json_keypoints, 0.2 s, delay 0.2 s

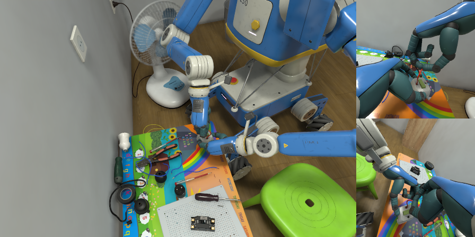R 389 168 311, -15 5 -99, 69 72 -7, 0, tips 18 40 107, 19 51 109, 6 45 63. L 387 166 263, 3 -82 -57, -100 -4 0, 26, tips 14 -18 124, 15 -73 125, 6 -45 63. Base. Camera 609 566 950, -20 -60 -77, -90 43 -11
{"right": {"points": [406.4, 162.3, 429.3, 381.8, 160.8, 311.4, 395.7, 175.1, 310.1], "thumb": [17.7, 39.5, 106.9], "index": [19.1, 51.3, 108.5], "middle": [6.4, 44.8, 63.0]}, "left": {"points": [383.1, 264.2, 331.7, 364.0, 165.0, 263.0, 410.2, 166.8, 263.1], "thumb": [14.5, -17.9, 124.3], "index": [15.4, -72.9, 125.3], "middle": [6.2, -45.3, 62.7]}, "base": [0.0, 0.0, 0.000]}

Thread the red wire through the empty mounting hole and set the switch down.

{"right": {"points": [412.5, 155.5, 426.0, 383.8, 158.5, 309.1, 397.6, 172.9, 307.8], "thumb": [18.0, 44.5, 104.2], "index": [19.7, 45.8, 105.1], "middle": [6.4, 44.9, 62.9]}, "left": {"points": [383.1, 264.3, 331.8, 371.8, 165.4, 263.1, 402.4, 166.6, 263.1], "thumb": [15.3, -29.9, 122.3], "index": [16.5, -61.6, 123.2], "middle": [6.2, -45.4, 62.8]}}
